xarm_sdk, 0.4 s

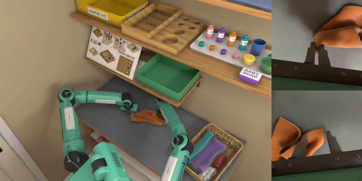R 714 106 30, 7 -3 -100, -36 -93 0, 46. L 595 300 68, 17 0 -98, 43 -90 8, 9. Base. Camera -167 -389 1362, 54 45 -71, 61 -79 -4
right.set_servo_cartesian([714.1, 106.3, 29.6, 179.8, -4.6, -21.0])
right.set_gripper_position(358)
left.set_servo_cartesian([595.3, 300.2, 68.0, 175.4, -9.0, 26.0])
left.set_gripper_position(68)
base.move(0.0, 0.0, 0.0)

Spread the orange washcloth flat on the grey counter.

right.set_servo_cartesian([717.8, 105.1, 15.3, 179.4, -3.9, -19.4])
left.set_servo_cartesian([595.0, 300.1, 68.3, 175.5, -9.0, 26.0])
left.set_gripper_position(35)
base.move(0.0, -0.1, 0.0)
